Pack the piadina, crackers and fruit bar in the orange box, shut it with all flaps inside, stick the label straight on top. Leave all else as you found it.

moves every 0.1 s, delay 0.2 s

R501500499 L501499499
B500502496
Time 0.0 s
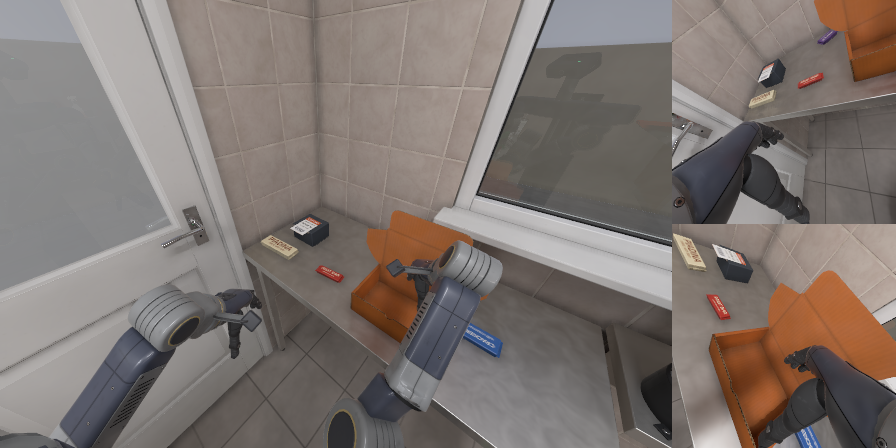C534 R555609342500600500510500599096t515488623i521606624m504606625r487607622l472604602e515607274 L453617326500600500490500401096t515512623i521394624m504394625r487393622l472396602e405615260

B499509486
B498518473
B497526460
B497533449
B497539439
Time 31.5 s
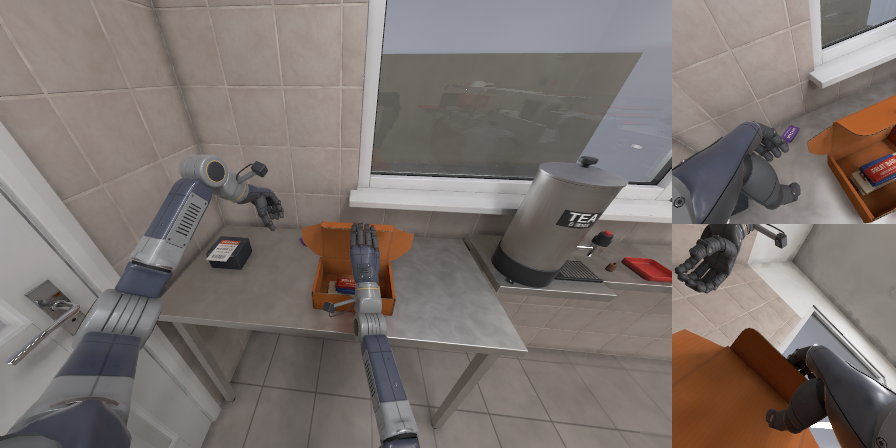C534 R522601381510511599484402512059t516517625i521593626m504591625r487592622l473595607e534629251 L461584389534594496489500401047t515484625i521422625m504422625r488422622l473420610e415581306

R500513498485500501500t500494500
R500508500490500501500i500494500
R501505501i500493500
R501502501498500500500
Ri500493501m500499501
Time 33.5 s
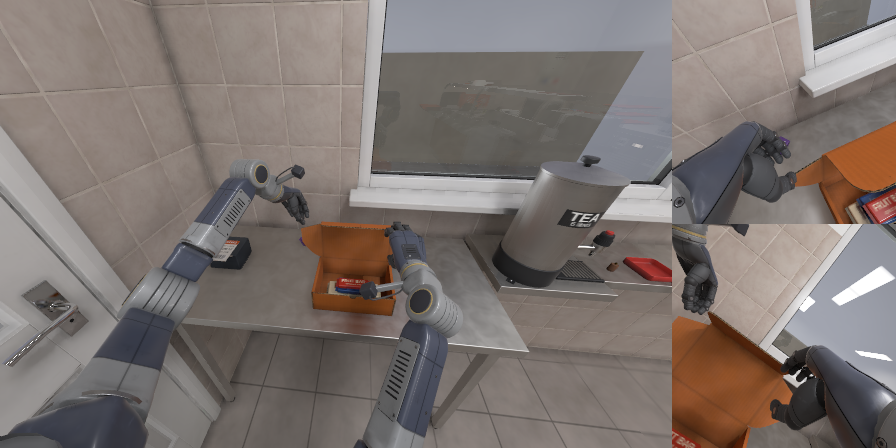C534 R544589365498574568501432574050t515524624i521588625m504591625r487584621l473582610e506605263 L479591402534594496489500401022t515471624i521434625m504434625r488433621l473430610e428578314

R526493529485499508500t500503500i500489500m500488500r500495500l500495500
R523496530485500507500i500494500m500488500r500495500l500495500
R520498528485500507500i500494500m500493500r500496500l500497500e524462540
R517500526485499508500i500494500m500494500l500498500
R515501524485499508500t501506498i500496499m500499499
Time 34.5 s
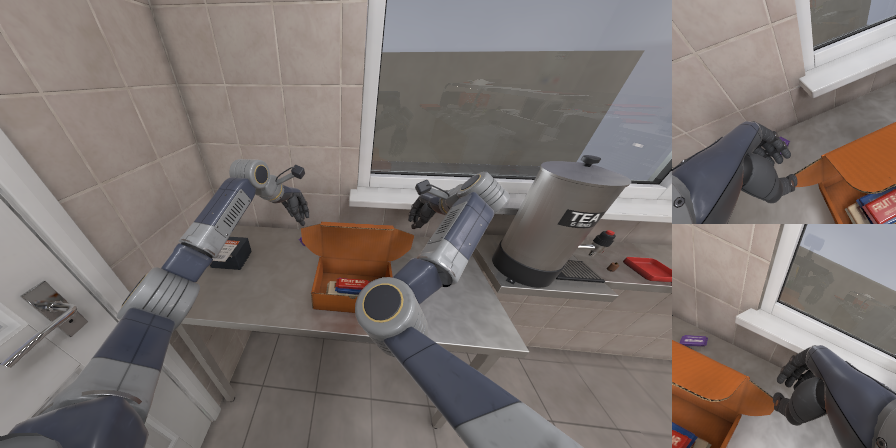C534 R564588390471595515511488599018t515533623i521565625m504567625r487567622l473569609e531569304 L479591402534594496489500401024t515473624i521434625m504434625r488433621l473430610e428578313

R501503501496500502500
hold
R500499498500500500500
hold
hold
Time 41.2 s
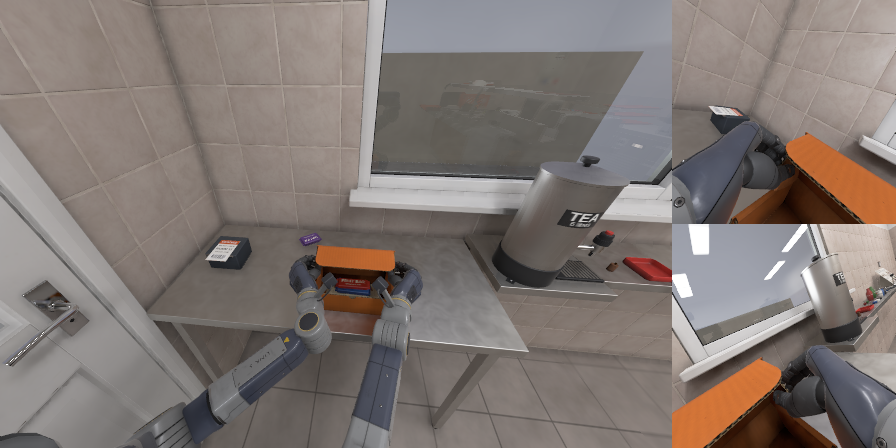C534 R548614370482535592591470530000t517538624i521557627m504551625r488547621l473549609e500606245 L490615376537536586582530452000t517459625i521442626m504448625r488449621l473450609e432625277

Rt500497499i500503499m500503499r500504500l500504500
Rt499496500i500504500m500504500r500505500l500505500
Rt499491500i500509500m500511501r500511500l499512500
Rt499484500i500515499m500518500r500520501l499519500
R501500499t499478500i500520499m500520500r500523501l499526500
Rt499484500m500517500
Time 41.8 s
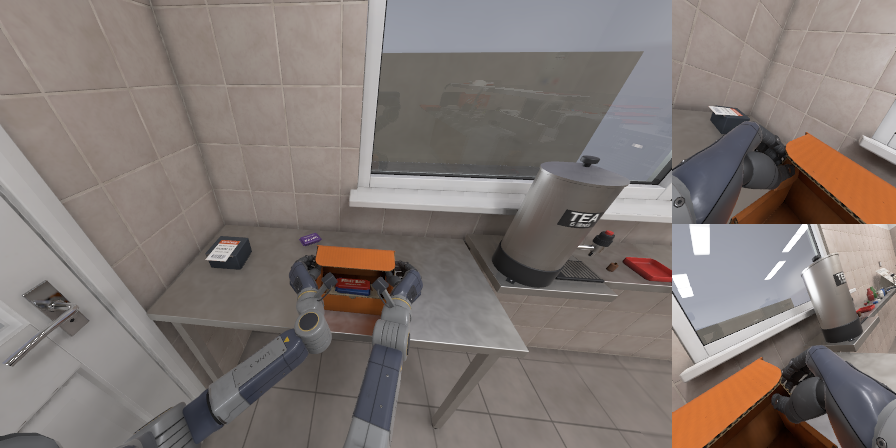C534 R548614370481535592590470530022t516528624i520567626m504563625r488560621l472563609e501607245 L490615376537536586582530452000t517459625i521442626m504448625r488449621l473450609e432625277

Rm500511501r500513500l501512500
Ri501502500m500506500
hold
hold
hold
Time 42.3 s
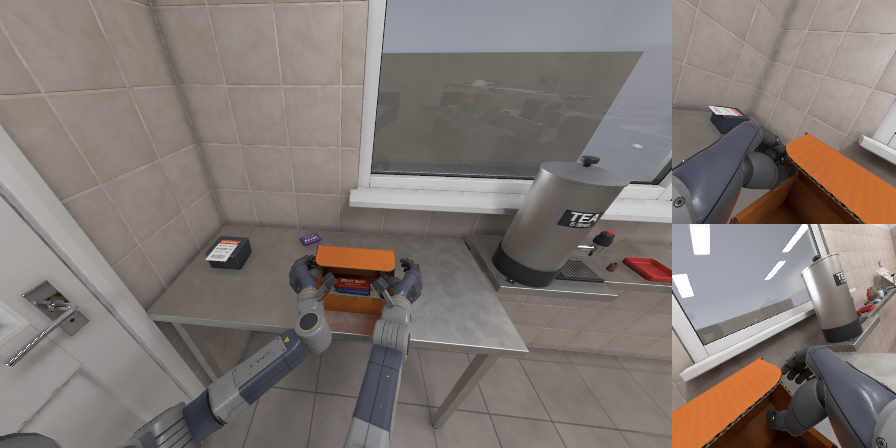C534 R548614370481535592590470530054t515512624i521581625m504581625r488582622l473584609e501607245 L490615376537536586582530452000t517459625i521442626m504448625r488449621l473450609e432625277

hold
R500500498
R502496492498498499500
R505489484496497498500 Lt494488495
R508481482493495496500
R509475485490493494500
R507476492487492493500
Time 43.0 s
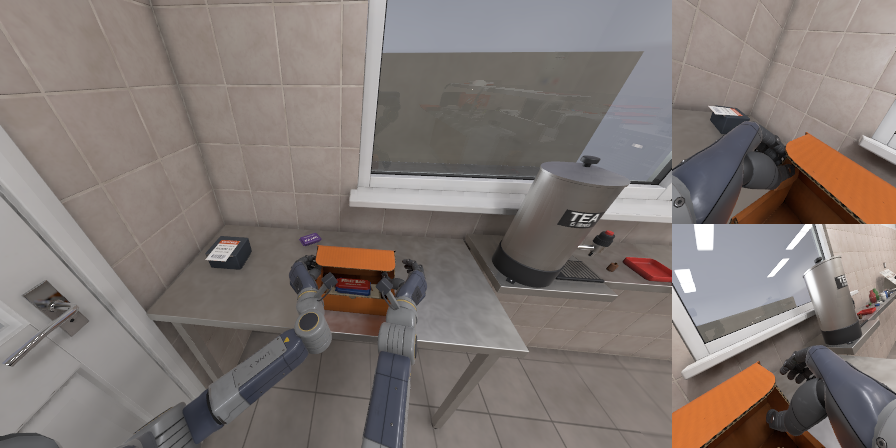C534 R549610365479541589588469536054t515512624i521581625m504581625r488582622l473584609e513619239 L490615376537536586582530452000t517459625i521442626m504448625r488449621l473450609e432625277

R504478499485491492500
R504477503485492492500
R505476504486492492500
R505476504487492492500
R506477504487493491500
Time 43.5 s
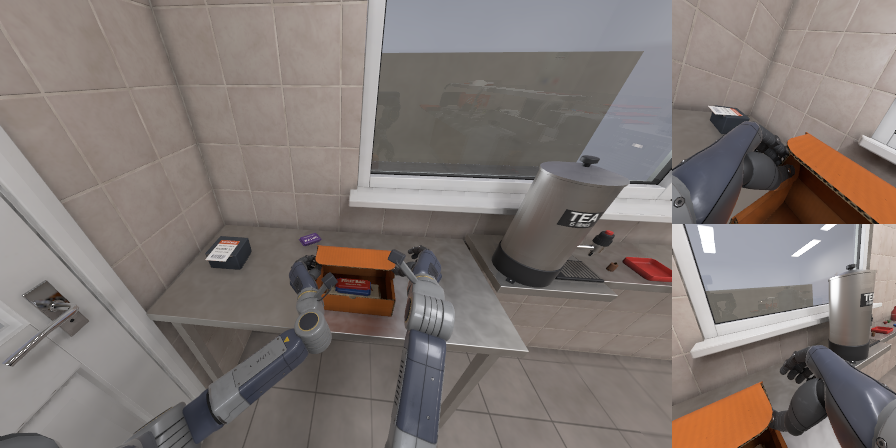C534 R552598364474566570576469557055t515512624i521581625m504581625r488582622l473584609e518620255 L490615376537536585582530451000t517459625i521442626m504449625r488449621l473450609e432625277

R505478504486493491500
R502479504486492492500
R498483504487491492500
R494488505489490491500
R489493505490489491500
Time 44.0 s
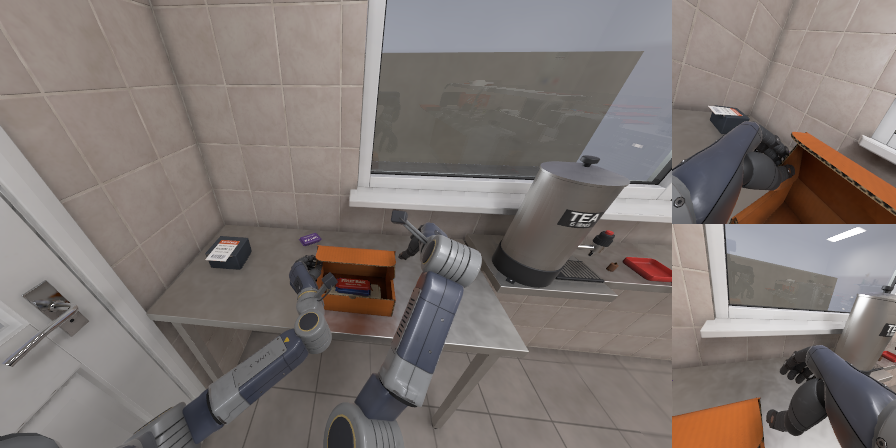C534 R553588365478585547562475575054t515512624i521581625m504581625r488582622l473584609e515605277 L490615376538536585582530451000t517459625i521442626m504449625r488449621l473450609e432625276

R483497505490489491500
R480499504491488491500
R479501504492488491500
R479502505492488491500
R478502505491487491500
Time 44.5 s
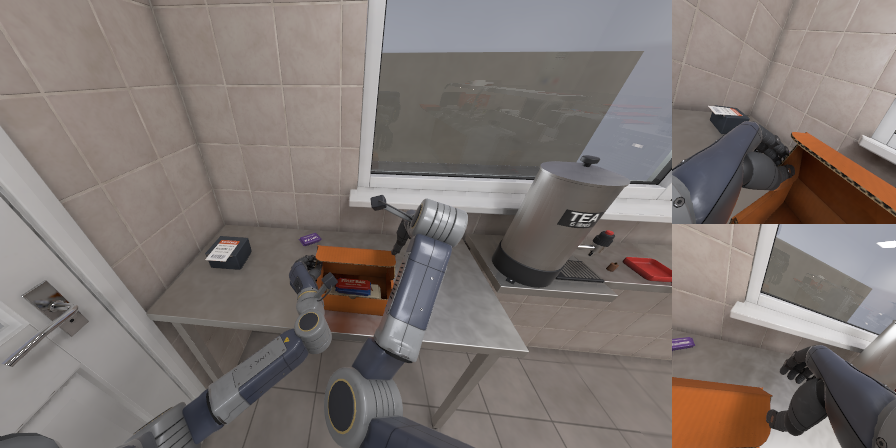C534 R544587368486595526540481590054t515512624i521581625m504581625r488582622l473584609e515598283 L490615376538536585582530451000t517459625i521442626m504449625r488449621l473450609e432625276

R478502505491487491500
R477503504492488492500e497489505
R476506504493489493500e495491502
R475511504495492494500
R476515503497495497500
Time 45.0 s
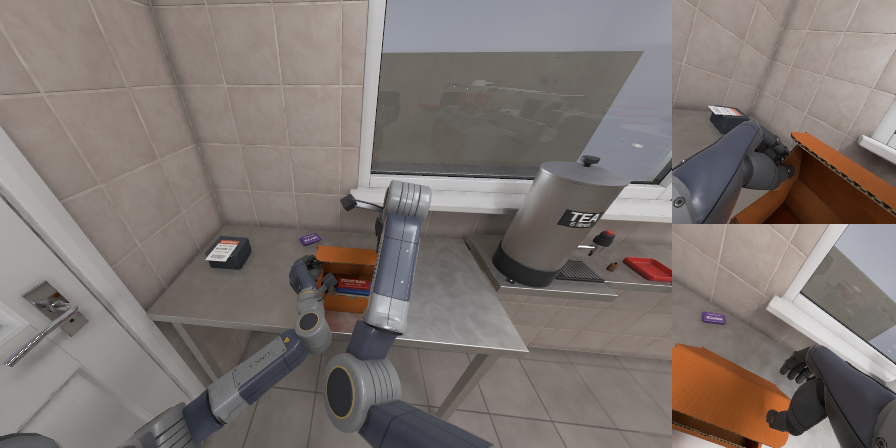C534 R532589370498600508516492598054t515512624i521581625m504581625r488582622l473584609e514592286 L490615376538536585582530451000t517459625i521442626m504449625r488449621l473450609e432625276

R479516502499498499500
R485513500
R491509500
R495505500
hold
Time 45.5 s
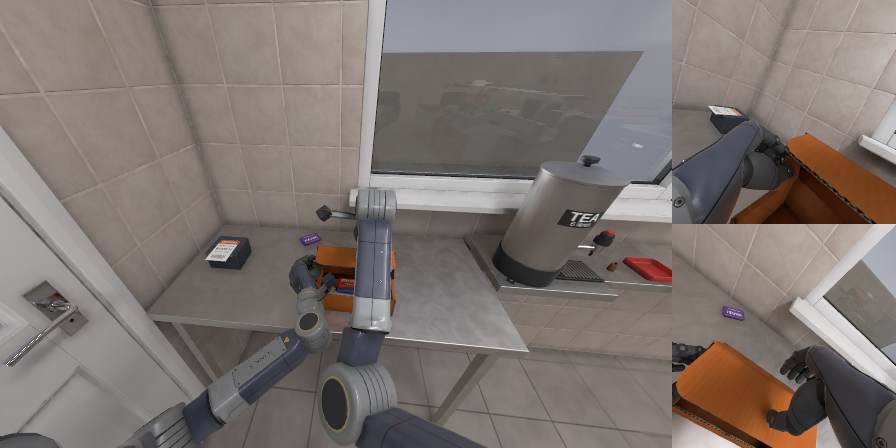C534 R522596372501600505511495599054t515512624i521581625m504581625r488582622l473584609e512595283 L491615376538536585582530451000t517459625i521442626m504449625r488449621l473450609e432625276

hold
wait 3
R502499499t501501500
hold
hold
hold
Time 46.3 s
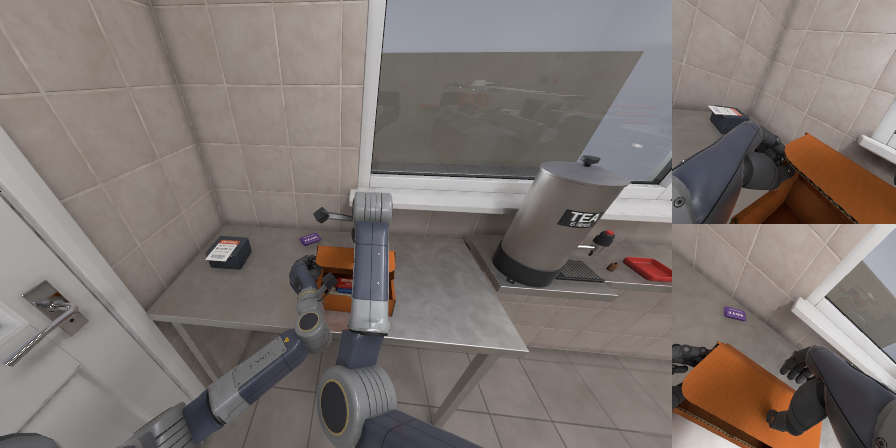C534 R521597372501600505511495599054t515512624i521581625m504581625r488582622l473584609e512595283 L491615376538536585582530451000t517459625i521442626m504449625r488449621l473450609e432625276

Lt497494498i500505498m500502499
Rt499499500 Lt500501500i500499500m500499500
Lt500502500i500498500m500498500r500498500l500498500
Lt499503500i500497500m500497500r500496500l500496500
Lt499504500i500497500m500496500r500495500l500495500
R501500498 L501499499501500500500t499509500i500492500m500491500r500491500l500488500
Lt499515499i500487499m500485500r500488500l499485500
Li500492499m500487500r500489501l500486500
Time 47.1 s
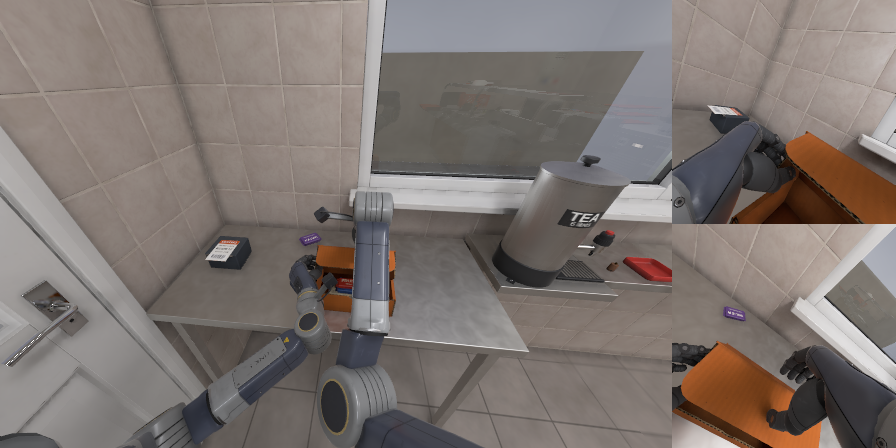C534 R521597372501600505511495599054t515512624i521581625m504581625r488582622l473584609e512595283 L491615376538536585582530451007t517463625i522438626m504444625r488444621l473445609e432625276

L500499499t499507500i500497500r499491501l500491500
Ll500495500
hold
Lr500499500
hold
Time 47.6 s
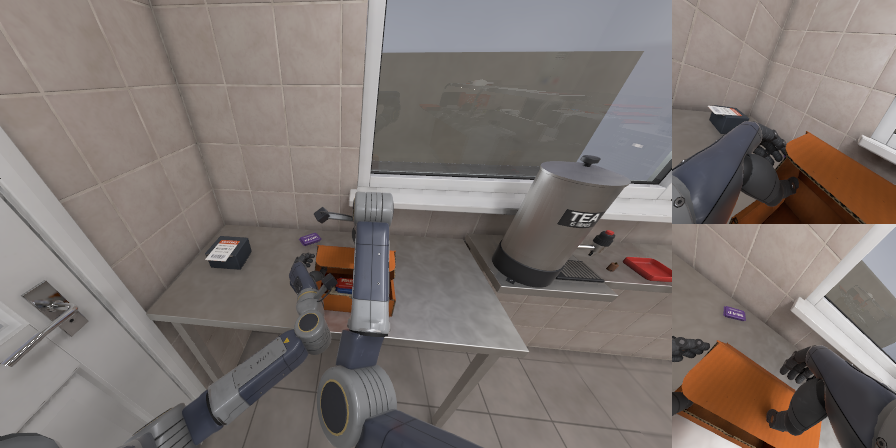C534 R521597371501600505511495599054t515512624i521581625m504581625r488582622l473584609e512595283 L490615376538535586582530451032t515477625i522429626m504430625r487430622l473428609e432625276

L499497498499501500500
L495491491497503502500
L489484482495506505500
R501503497501500500500 L480485481496507507500e480500479
R501509494503500500500 L470492487498507510500e475497476
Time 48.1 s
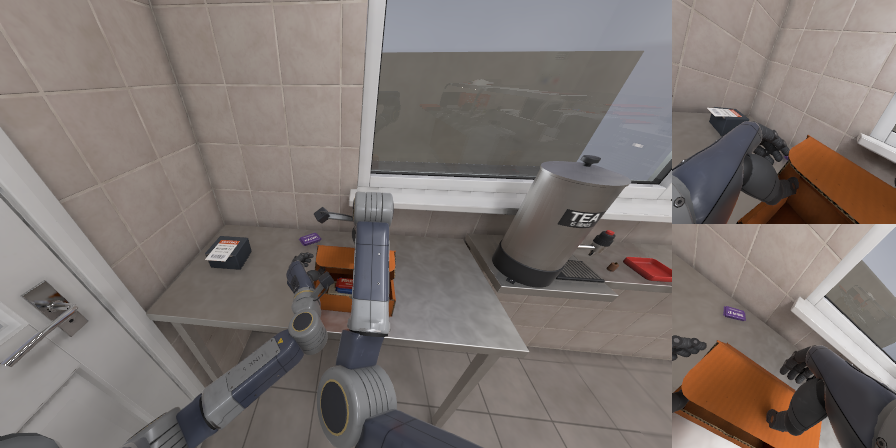C534 R521597371501600505511495599054t515512624i521581625m504581625r488582622l473584609e512595282 L488612372540540582579531446032t515477625i522429626m504430625r487429622l473427609e429625272

R501516492504500500500t501500500 L462501497500506513500e469493477
R501520491505500499500 L456506506500506515500e463486481
R500523490509500499500 L452509511500506516500e460479485
R500525490514501499500 L451510513501506517500e461475488
R501526492517501498500 L451511514501506518500e464473491
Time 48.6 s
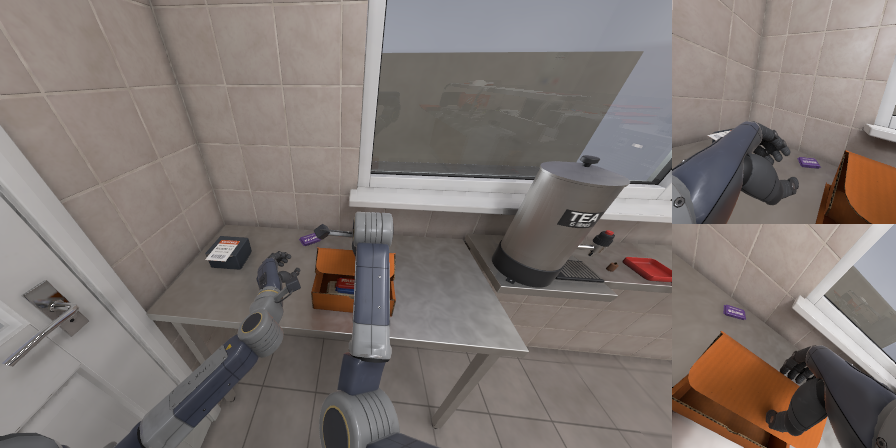C534 R522605368502599515511485598056t515511624i521582625m504582625r488582622l473584609e514606274 L467613372539551577562547437032t515477625i522429626m504430625r487429622l473427609e412620261

R501526494517500498500t500502500i499499500 L451510514501506517500e469473493
R501526494517500498500t500503500r500497500l500497500 L451510514501505517500e475476493
R501526494517500498500t500509500i500496500m500498500r500495500l500495500 L451510513501504517500
R501522493515500499500 L451510512500504517500
R501517492513500499500i500496500m500498500r500499500 L451510511500505517500
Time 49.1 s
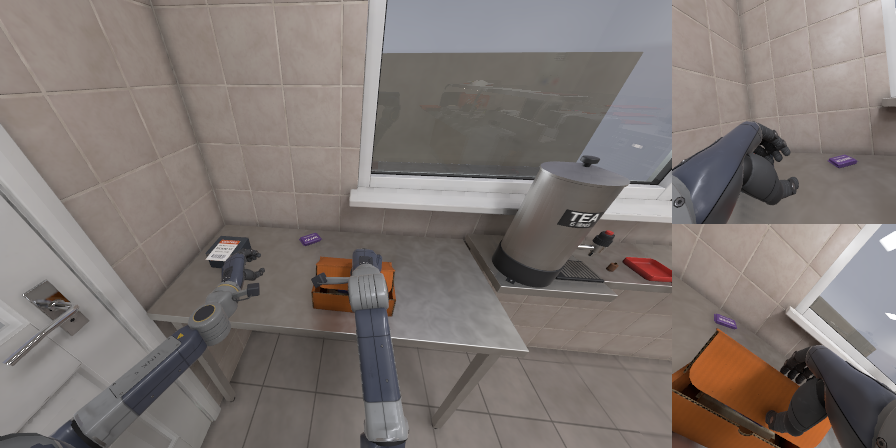C534 R522618366506589545510454588055t515512624i521581625m504582625r488579622l473581610e527625254 L439619380528561574536565433032t515477625i522429626m504430625r487429622l473427609e396607256

R501511495509500499500r500499500 L451510510501505517500
R501505497 L450511508501505517500
R501502499t499504500 L451512508501506517500
Rt499502500i500497500r500499500 L453512510501506517500e521521509
Rt499501500i500498500m500499500 L464511511501505513500
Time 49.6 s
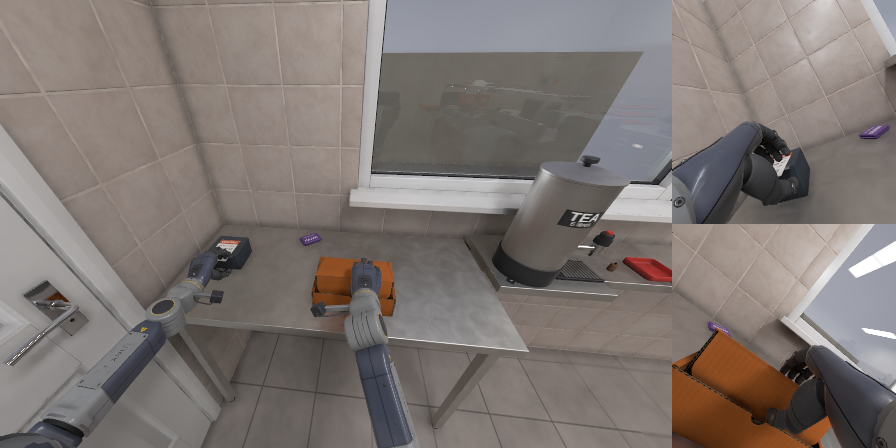C534 R522622364507582557509443581053t515514625i521581626m504582625r488579622l473579609e535630246 L410626386514567573507573432032t515477625i522429626m504430625r487429622l473427609e397608254

L478507512500503508500
Rt499501500 L490502509500501505500
Ri500499500 L497499504
hold
Rt499501500
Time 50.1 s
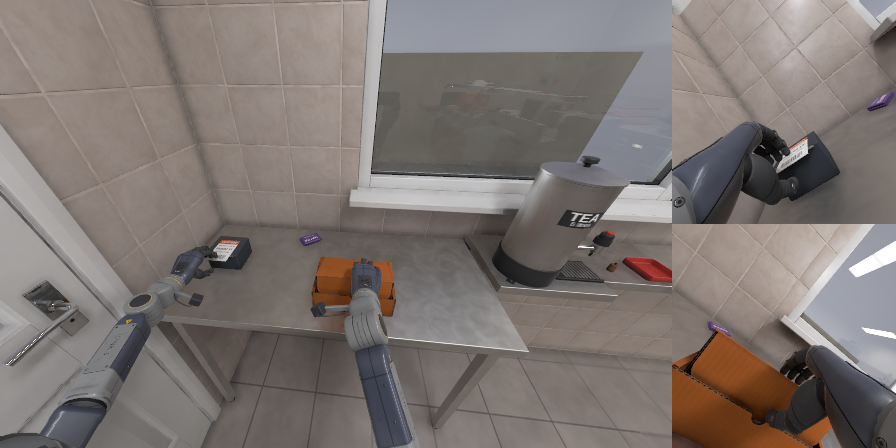C534 R522622364507582557509443581054t515512625i521581626m504582625r488579622l473579609e535630246 L398630392508569572492573432032t515477625i522429626m504430625r487429622l473427609e402612261

Rt499502500 Lt500498500i499502500r500501500
R501500499498500500500i500498500 L501499504t500493500i499506500m500505501r500505500l500504500
R501498498494500501500t500504500i500497500m500498500 L500499511i500506500m500505501
R501496499489500501500 L501498515t500494500i500506500m500505500r500505500l500505500
R501496498486500502500t500507499i500495500 L501498515t500495500i500506500m500507500r500505500l500505500
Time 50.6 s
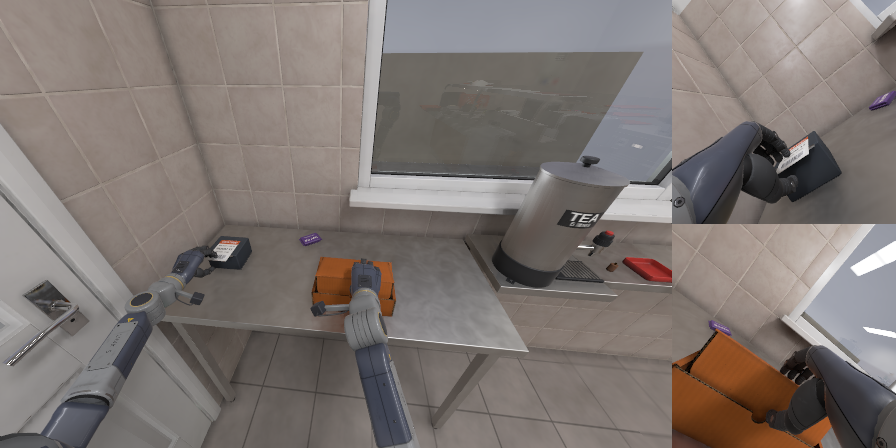C534 R521622364506584553510446584055t515512625i521582626m504582625r488580622l473579609e534630247 L398630394508569572493573432023t515471625i521434626m504433626r487433622l473430609e403612264

R501497497484500502500t500504499i500496500 L501498510t500495500i500506500r500505500l500505500
R501499497483500502500l500498500 L502499503t500494500i500507500m500506500r500505500l500506500
R501501497483500502500m500497500l500497500 L501498499t500494499i500507499m500507499r500505500l500506500
R501504497484500502500t500495501i500501500m500499500r500503500l500506500e481481520 Lt500494499i500507499m500507499r500505500l500506500
R501507497484500502500l500507500 Lt500495500i500506500m500506500r500505500l500506500
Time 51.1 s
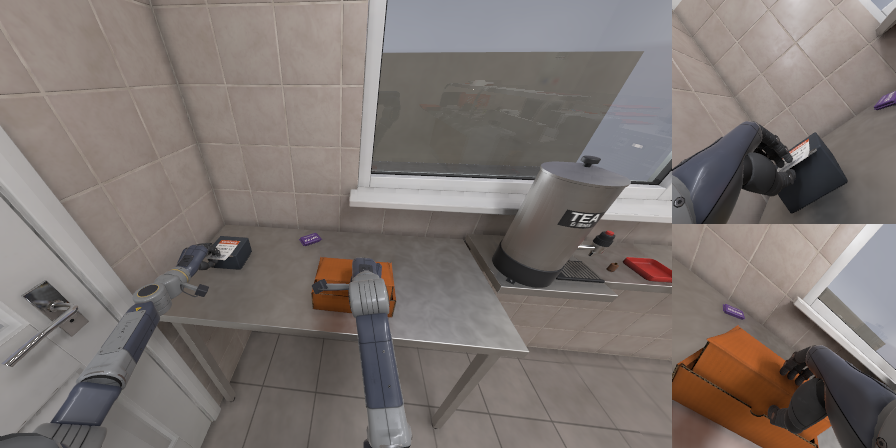C534 R521622362503596526511473596049t515517624i521580626m504582625r488579622l473577609e523622258 L398630399508569572493573432005t515463625i521444626m504443626r487441622l473439610e403611268

R500510497484500502500t500496500 Li500501500m500501500r500506500l500506500
R501510498487500501500 Lt500497499i500502499m500502499r500508500l500508500
R501510498492500501500 Lt501491496i499506497m501503498
R501508498496501501500m501497500 Lt501484493i499507496m501505497
R501506499498501500500 L501500499t502479492i499507496r501503499
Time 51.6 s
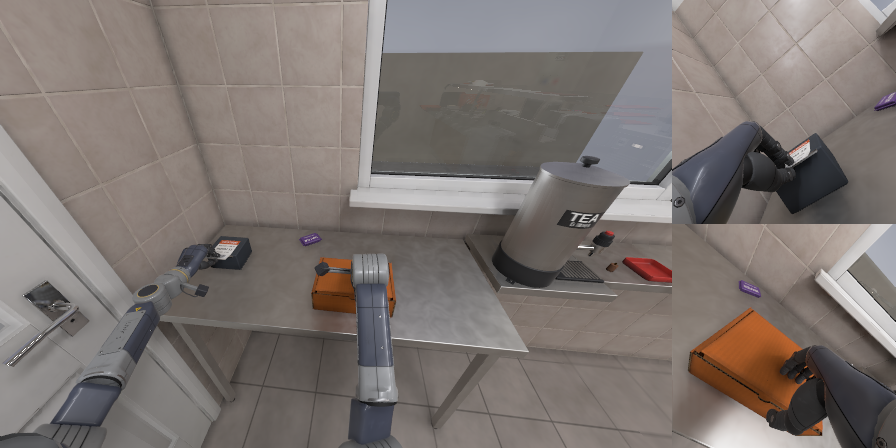C534 R521627360500600502511498599055t515513624i521582626m504583625r488581622l473584609e518615266 L398630399508568573493573432002t515464625i521448626m504446625r487450622l472449610e403611268

R501503499499500500500 Lt502481493i500508496m500503499r501504498
Li500510496m500505498l500501500
R501501499i500499499
hold
Rt500501500m499498499r500499500
R501497499t500505500i500495500m499495500r500495500l499496500 L501499499
R501491499 L501495498
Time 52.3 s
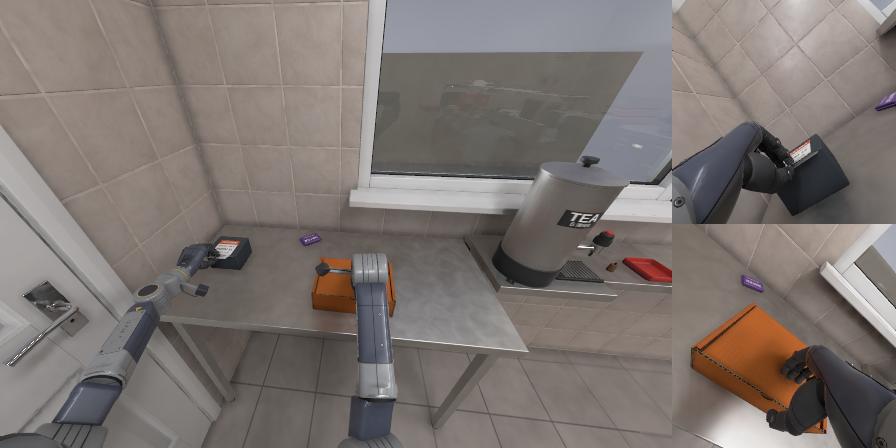C534 R521628360500600501512499599053t515513624i521581625m505580625r488581622l473584609e518615266 L398629399508568573492573432000t515460624i521447626m504447625r487449623l473451610e404611268

R505481502t500505500i500495500m500496500r500495500 L500486497
R513471504t500504500i500496500m500495500r500495500l500496500 L500476496
R525471507t500504500i500496500r500494500 L500467496
R537477512t500504500i500496500m500496500r500494500l500496500 L501461496
R543482515t500504500i500497500m500496500r500494500l500496500 L507460496
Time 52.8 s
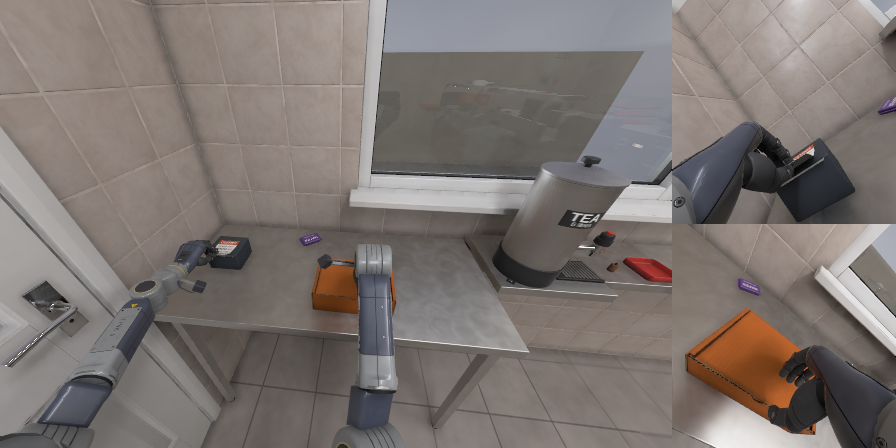C534 R525619361500600500512500599040t515519624i521575625m504573625r488574622l472578610e517610272 L398622398508568572493573432000t516458623i521448625m504447625r488453621l473451610e397604266

R545484516t500504500i500497500m500496500r500494500l500496500e510483528 L516462496
R545484516t500504500i500497500m500496500r500494500l500496500 L529472494
R543483515t500504500i500497500m500496500r500494500l500495500 L542485491
R536486512t500504500i500497500m500496500r500494500l500495500 L551494490
R525491508t500504500i500497500m500496500r500494500l500495500 L553498491e497464518
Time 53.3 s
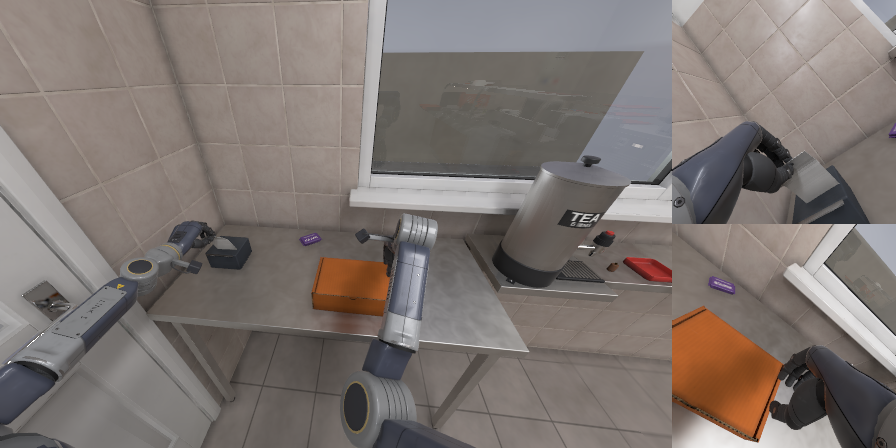C534 R548610370500600500512500599028t515525624i521569625m504567625r488564622l472572610e524601287 L407605396508569572493573432000t516458623i521448625m504447625r488454621l473451610e384580265

R514495504t500504500i500497500m500496500l500494500 L553499491e502470522
Rt500505500i500497500m500496500l500494500 L552498491e506476525
Ri500497500m500495500l500494500 L552498491e509481527
Rt499505500i500497500m500495500l500495500 L552498491e512486529
Rt499505500i500497500 L553497491500501500500e515494529
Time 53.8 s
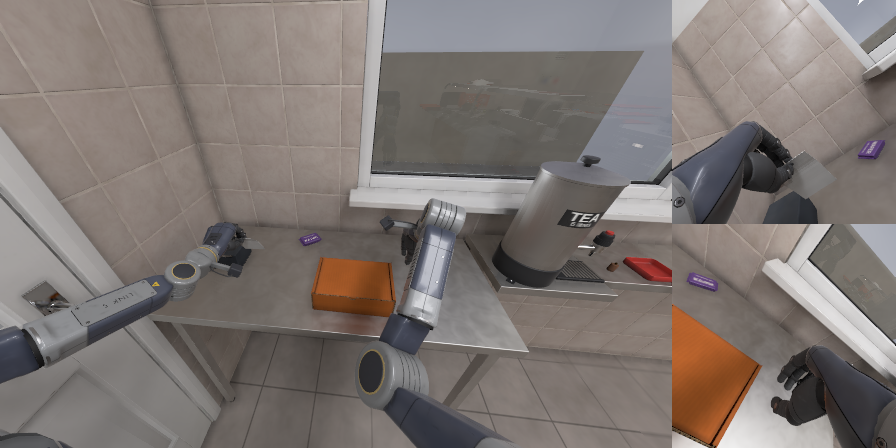C534 R557606374500600500511500599016t516531624i521565625m504561625r488557622l472563610e527599291 L435604391508568572493573432000t516458623i521448625m504447625r488454621l473451610e385565277

Ri500497500 L553498491t502487495i499511495e517496530
Ri500497500 L552498491e521500532
Rt500501500i500497500 L552499491e524505532
R501498499i500497500 L553498491e528505533
Rt500501499i500501500 L553498491e530506532
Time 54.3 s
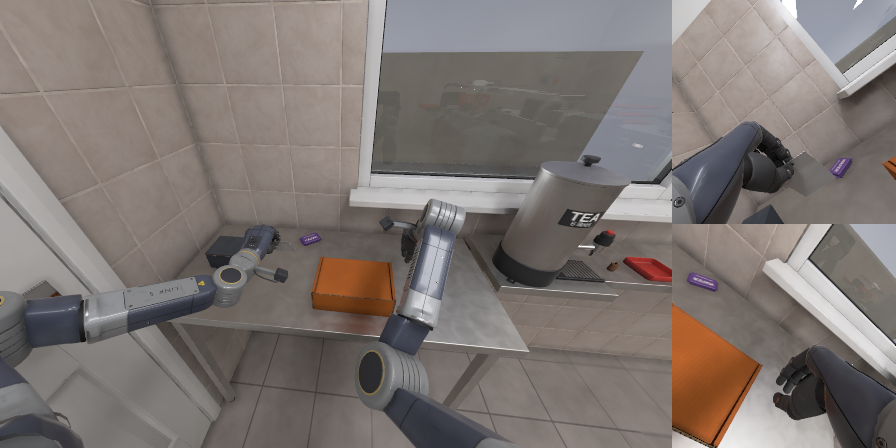C534 R557606374500600500512500599007t515537624i521560625m504556625r488557622l472559610e527598291 L463603387508568572492573432000t516458623i522448625m504447625r488454621l473451610e395563293

Rt501507498i500499499m500499499 L552497491e532508530
Rt501500500i500498500m500500501 L552498491e536509529
Rt501504499i500498500m500499500 L552499491e538509527
Rt501508497i500496499m500498499 L552498491e542508525
Rt499497501i500499501m500501500 L552500491e544510522
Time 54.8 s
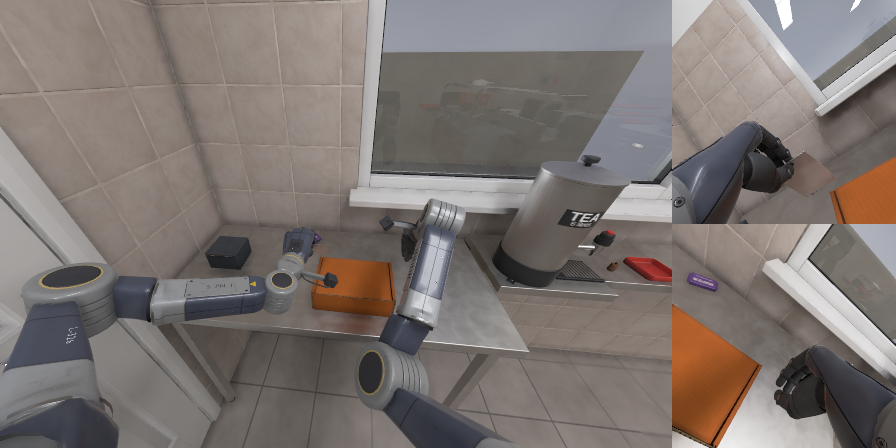C534 R557606374500600500512500599002t516540624i521557625m504556625r488557622l472559610e527598291 L492603382509569572492573432000t516458623i522448625m504447625r488454621l473451610e414567309

Ri500500501 L551502491e546509519
Rt499494502 L542503492e538508513
L529502494501501500500e526506507
L515501496e514504503
Le506502501
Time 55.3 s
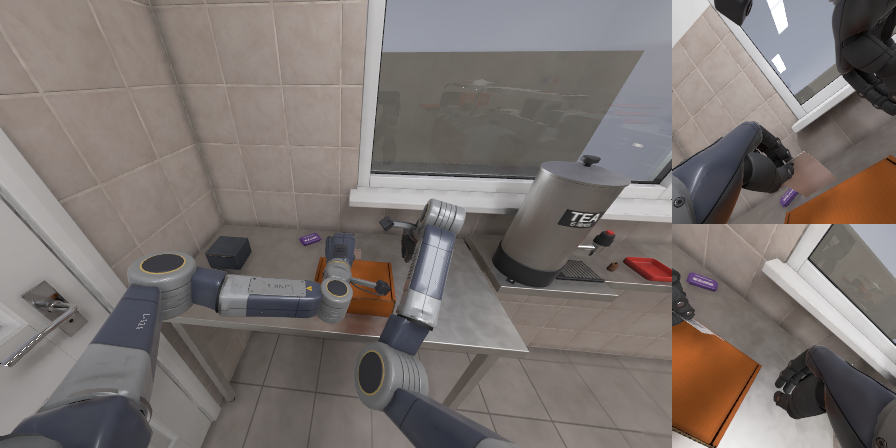C534 R557606374500600500512500599004t515538624i521556625m504557625r488557622l472559610e527598291 L517604378509569572492573432000t516458623i522448625m504447625r488454621l473451610e434572317

hold
hold
hold
hold
hold
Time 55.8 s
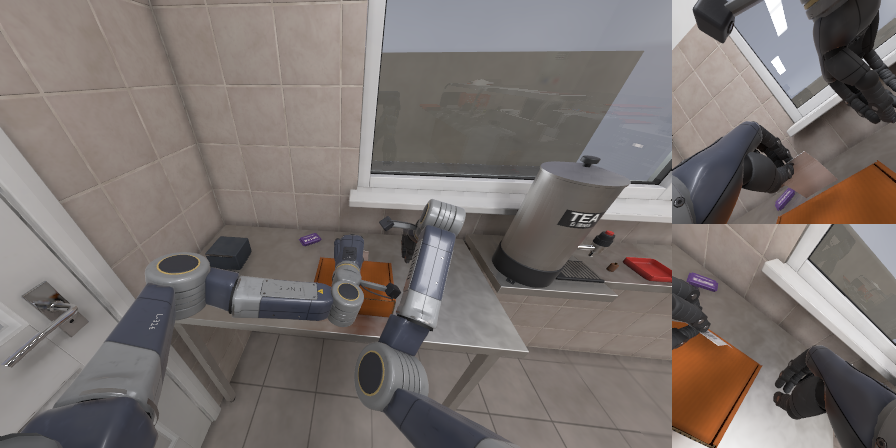C534 R557607374500600500512500599004t515538624i521556625m504557625r488557622l472559610e527599291 L519604378509568573492573432000t516458623i522448625m504447625r488454621l473451610e435572317

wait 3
R500497499
R501493501502501500500
R502488504504501500500e507500504
R502483507505501500500e513501507
R503478508506501501500e516500508 L501499499
R503474509508501501500e518500508
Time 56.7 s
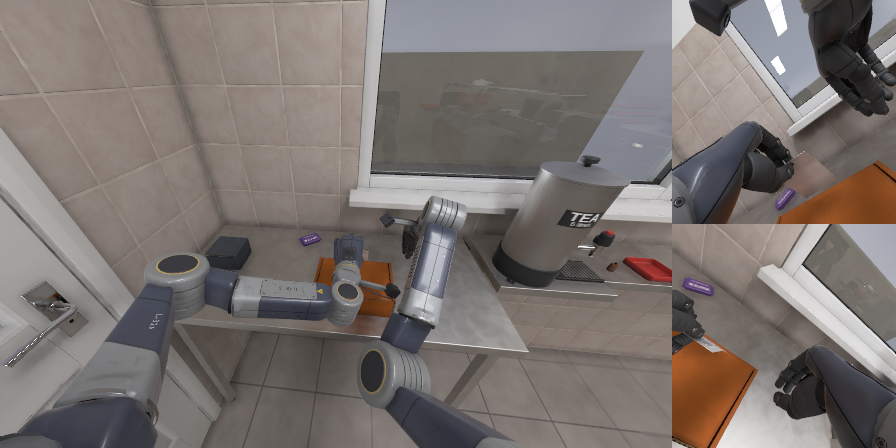C534 R557602376500600505513495599004t515538624i521556625m504557625r488557622l472559610e529598292 L519604378509568573492573432000t516458623i522448625m504447625r488454621l473451610e435572317

R502471510509501501500e521500509
R501470509509500501500e524500509
R499471508508499500500e528500509
R498473507508499500500e530500508
R496477505507499500500e532500506
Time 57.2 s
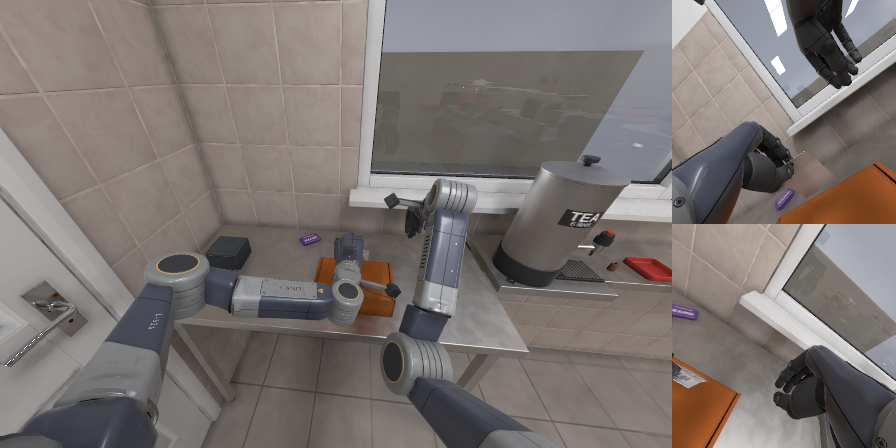C534 R558586382500598520513480597004t515538624i521556625m504557625r488557622l472559610e541598297 L519604378509568573492573432000t516458623i522448625m504447625r488454621l473451610e435572317

R494482503505498500500e534499505
R494489502503498500500e536499504
R494496500501498500500e536499502
R494503498499498500500e536499499
R494510496498498500500e535498497
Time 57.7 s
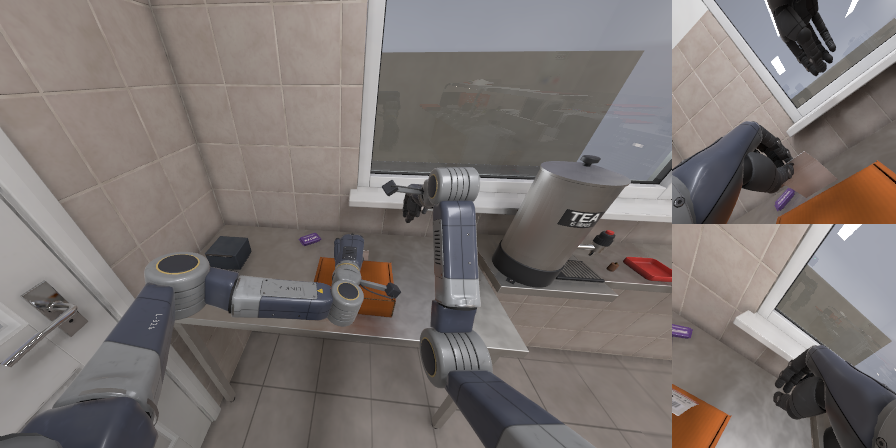C534 R555578385500596527511473596004t515538624i521556625m504557625r488557622l472559610e560598299 L519604378509568573492573432000t516458623i522448625m504447625r488454621l473451610e435572317

R496517494496498500500e534498496
R498522492493499500500e532498495
R501526491492500500500e530497494
R503528490492500500500e528496493
R504528489492501500500e525497492
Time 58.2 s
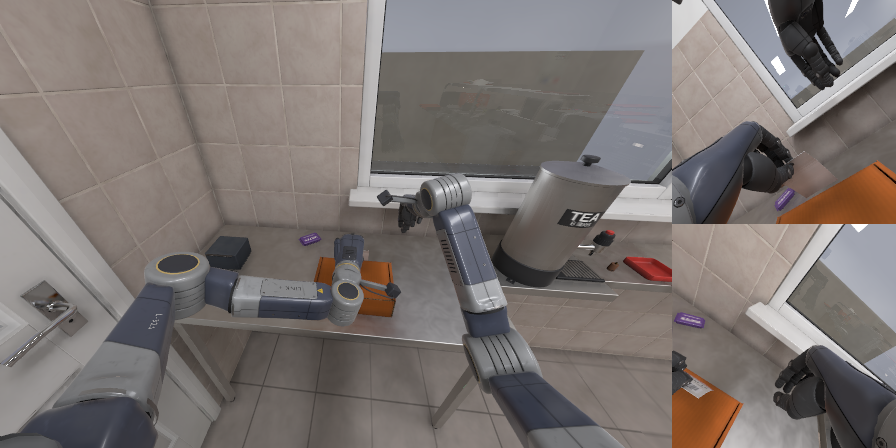C534 R553589381500598518508482598004t515538624i521556625m504557625r488557622l472559610e578597297 L519604378509568573492573432000t516458623i522448625m504447625r488454621l473451610e435572317

R505526489492502500500e521497493
R505524489492502500500e517497494
R505521490493501501500e514497494
R504516491495501501500e511498495 Lt503487496i498511496m500505498
R503510493497501500500e507498497
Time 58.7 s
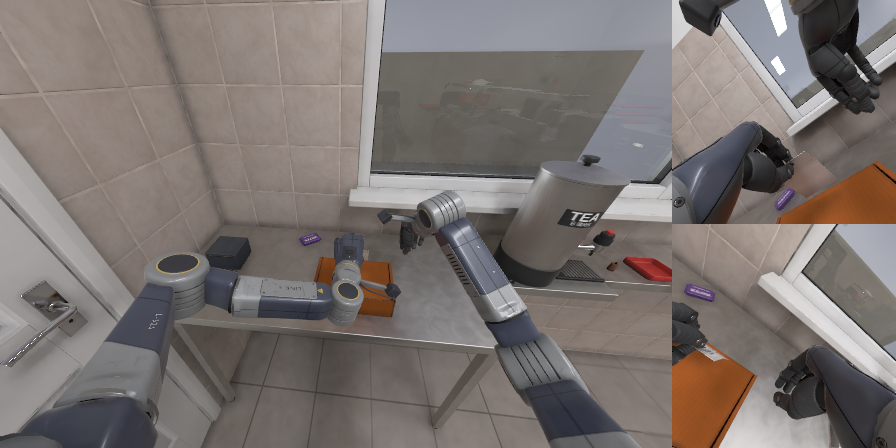C534 R556603375500600503511497599004t515538624i521556625m504557625r488557622l472559610e589596293 L519604378509568573492573432000t516458623i522448625m504447625r488454621l473451610e435572317

R501505496498501500500
hold
hold
R500499499
hold
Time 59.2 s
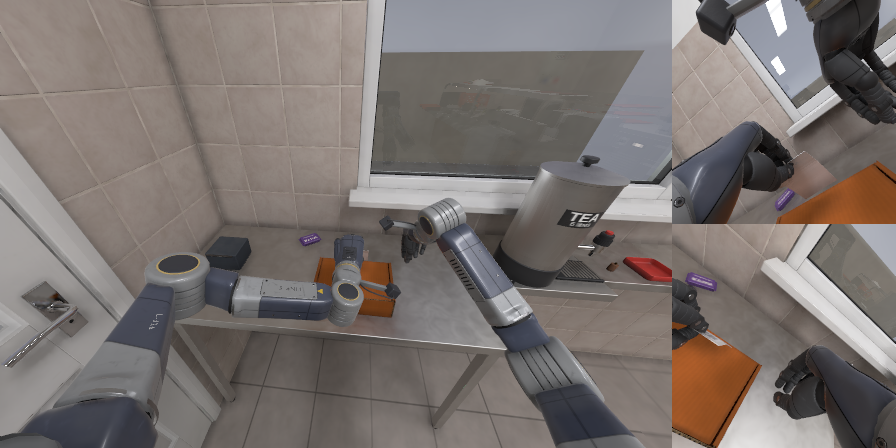C534 R557607374500600500512500599004t515538624i521556625m504557625r488557622l472559610e591596291 L519604378509568573492573432000t516458624i521448626m503447625r488454621l473451610e435572317

R497500500 L500501498500499500500
R488504504499500500500 L500505497500496501500
R478509509497500500500 L500512494500495501500
R468513514496499500500 L499521488500497500500e507513499
R461516516495499500500 L497527483e504514498
R459517515495500500500 L497527481e503515497
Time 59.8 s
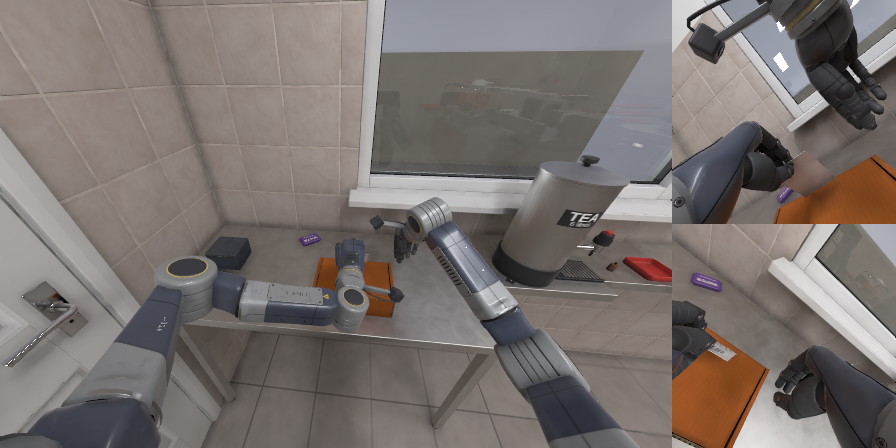C534 R548611378499600496512504599004t515538624i521556625m504557625r488557622l472559610e585594296 L519610375505568573494573432000t516458624i521448626m503447625r488454621l473451610e438576317

R460516512496500500500 L498524481e503516496
R462516508498500500500 L499521484e503514496
R464516505498500501500 L499519488e503511497
R468516503498500501500 L499514492
R474515502 L499509494
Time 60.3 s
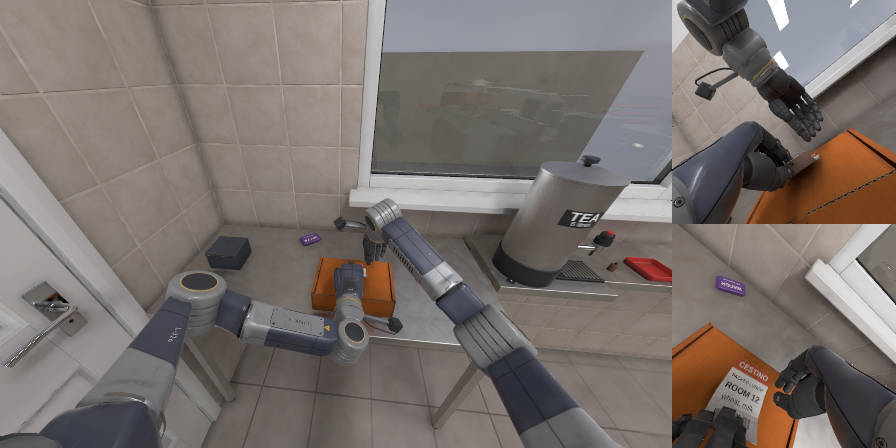C534 R527620384499599488511512599004t515538624i521556625m504557625r488557622l472559610e569589303 L518623367505568573495573432000t516458624i521448626m503447625r488454621l473451610e440583316

R485514500500500500500 Lt502487495i498512495
R495513499
R500511499
R501507499
R501506498
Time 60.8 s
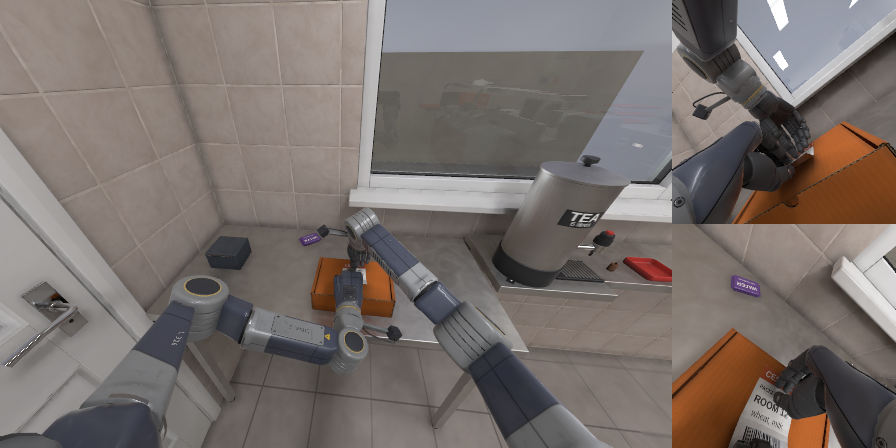C534 R520627385499599487511513598003t515538624i521555625m504556625r488557622l472559610e563590303 L518625365505568573495573432000t516459624i519448625m504448625r488452621l473451610e440585315

hold
Ri501503501
hold
Ri501504501
R500505497 Lt501486495i501510496r501503499
